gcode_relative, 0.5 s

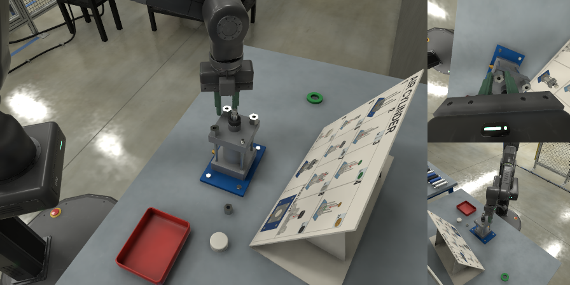R 634 -93 159, 0 0 -100, 98 -22 0, 26. Base. Camera 501 -616 660, 12 64 -76, 97 -23 -4

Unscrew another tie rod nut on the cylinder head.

G91 G1 X-0.1 Y0.4 Z-0.4 A-0.1 B0.0 C-62.6 S26.2
